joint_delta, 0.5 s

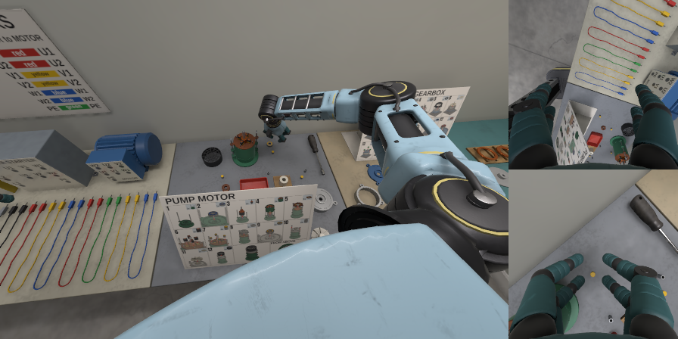R joints 79 47 -105 80 -121 70 15, 565 -363 113, 21 -37 -91, -86 -50 0, 25, tips 18 -21 132, 19 21 131, -19 21 131, -19 -21 131. L joints 136 83 -123 113 -80 100 29, 399 383 354, 0 0 -100, 100 0 0, 112, tips 19 66 131, 19 -66 131, -19 -66 131, -19 66 131. Torso joints 848. Base. Head -26 57. Camera 117 -30 684, 48 -24 -84, -43 -90 0

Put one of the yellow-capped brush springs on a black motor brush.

R457485463507396430514501i500500500m500500500r500500500 B500500500 E501500
